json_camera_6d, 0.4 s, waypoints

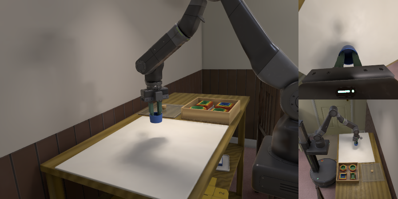R 28 71 1006, 6 97 23, 92 -15 37, 24. Base. Camera 1243, -6 -97 -24
{"arm": {"position": [0.028, 0.071, 1.006], "rotation": [-0.397, -0.192, 0.898, 0.916, -0.147, 0.373], "gripper": 0.024}, "base": [0.000, 0.000, 0.000]}

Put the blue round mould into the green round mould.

{"arm": {"position": [0.094, 0.048, 1.082], "rotation": [-0.397, -0.194, 0.897, 0.916, -0.150, 0.372], "gripper": 0.026}, "base": [0.000, 0.000, 0.000]}
